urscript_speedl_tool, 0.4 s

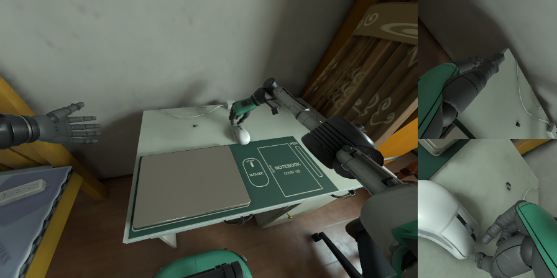R 157 452 533, -8 98 17, -98 -4 -20, 5, tips 15 32 124, 16 61 125, 7 44 74, -10 40 66, -21 39 59. L -317 280 331, 76 25 60, 59 -65 -48, 34, tips 69 -88 87, 32 -133 108, 6 -141 114, -21 -133 109, -46 -112 94. Base. Head -13 36. Camera 1221, 3 73 68, 100 -5 0

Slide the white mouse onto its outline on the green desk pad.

speedl(in_tool([0.016, 0.001, 0.005, 0.00, 0.00, 0.00]), a=5) # right
rq_move(228) # right
set_thumb([0.000, 0.000, 0.000]) # right
set_index([0.000, 0.000, 0.000]) # right
set_middle([0.000, 0.000, 0.000]) # right
set_ring([0.000, 0.000, 0.000]) # right
set_little([-0.001, 0.000, 0.003]) # right
speedl(in_tool([0.000, 0.000, 0.000, 0.00, 0.00, 0.00]), a=5) # left
rq_move(165) # left
set_thumb([0.000, 0.000, 0.000]) # left
set_index([0.000, 0.000, 0.000]) # left
set_middle([0.000, 0.000, 0.000]) # left
set_ring([0.000, 0.000, 0.000]) # left
set_little([0.000, 0.000, 0.000]) # left
set_base([0.000, 0.000, 0.000])
set_head([0.00, 0.00])
